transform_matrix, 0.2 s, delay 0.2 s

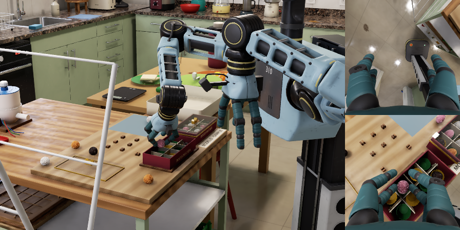R 368 -263 89, 7 -57 -82, -99 -12 0, 22, tips 18 -18 131, 19 20 131, -19 21 131, -19 -18 131. L 302 279 313, 0 0 -100, 0 -100 0, 112, tips 19 66 131, 19 -66 131, -19 -66 131, -19 66 131. Base. Camera 676 1239 708, -22 -92 -33, -97 23 0
right matrix: 0.099 -0.993 0.067 0.368 -0.815 -0.119 -0.567 -0.263 0.571 0.001 -0.821 0.089; gripper: 0.022; thumb: 0.018 -0.018 0.131; index: 0.019 0.020 0.131; middle: -0.019 0.021 0.131; ring: -0.019 -0.018 0.131
left matrix: 1.000 0.000 -0.002 0.302 0.000 -1.000 -0.002 0.279 -0.002 0.002 -1.000 0.313; gripper: 0.112; thumb: 0.019 0.066 0.131; index: 0.019 -0.066 0.131; middle: -0.019 -0.066 0.131; ring: -0.019 0.066 0.131
base: 0.000 0.000 0.000

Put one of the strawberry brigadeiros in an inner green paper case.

right matrix: 0.099 -0.993 0.068 0.368 -0.816 -0.120 -0.566 -0.263 0.570 0.000 -0.822 0.072; gripper: 0.021; index: 0.019 0.019 0.131; middle: -0.019 0.011 0.128; ring: -0.019 -0.009 0.128
left matrix: 1.000 0.000 -0.001 0.302 0.000 -1.000 -0.001 0.279 -0.001 0.001 -1.000 0.313
